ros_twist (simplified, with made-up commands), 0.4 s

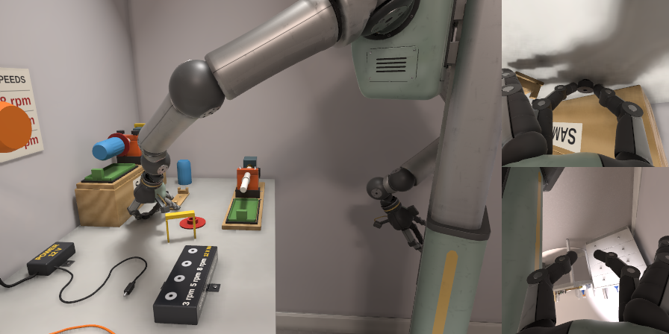R -41 -222 717, -61 -17 -78, 10 -98 14, 25, tips 0 -22 145, 23 102 129, 0 21 146, -23 101 131. L 699 292 839, 51 -16 -84, 24 97 -3, 23, tips 0 21 145, 23 -101 131, 0 -19 147, -23 -100 132. Base. Camera -83 851 1241, 54 -80 -27, -83 -56 -1

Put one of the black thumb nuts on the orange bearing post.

right_twist: {linear: {x: 0.000, y: 0.000, z: 0.000}, angular: {x: 0.00, y: 0.00, z: 0.00}}
right_gripper: {position: 0.025}
right_thumb: {thumb_x: 0.000, thumb_y: 0.000, thumb_z: 0.000}
right_index: {index_x: 0.000, index_y: 0.000, index_z: 0.000}
right_middle: {middle_x: 0.000, middle_y: 0.000, middle_z: 0.000}
right_ring: {ring_x: 0.000, ring_y: 0.000, ring_z: 0.000}
left_twist: {linear: {x: -0.001, y: 0.001, z: 0.114}, angular: {x: 0.00, y: 0.00, z: 0.00}}
left_gripper: {position: 0.005}
left_thumb: {thumb_x: 0.000, thumb_y: -0.024, thumb_z: -0.012}
left_index: {index_x: 0.000, index_y: 0.025, index_z: 0.021}
left_middle: {middle_x: 0.000, middle_y: 0.038, middle_z: -0.018}
left_ring: {ring_x: 0.000, ring_y: 0.027, ring_z: 0.022}
cmd_vel: {linear: {x: 0.000, y: 0.000}, angular: {z: 0.000}}
